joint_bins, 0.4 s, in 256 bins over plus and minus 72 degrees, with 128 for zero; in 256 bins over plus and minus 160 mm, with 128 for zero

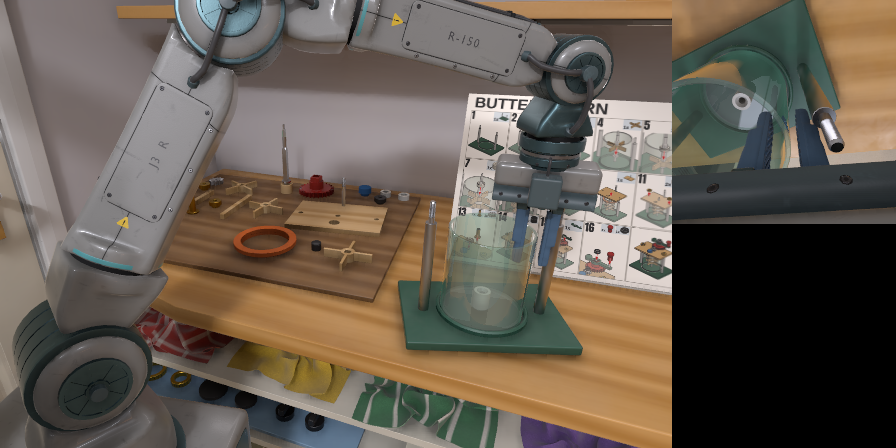R joints 40 27 -35 82 15 76 -65, 290 -482 115, -1 -1 -100, -19 -98 1, 20. Torso joints 394. Base. Camera -259 -333 390, 89 17 -42, 19 -98 0

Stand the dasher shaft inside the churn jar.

128 127 128 124 127 133 129 46 128 128 128 128
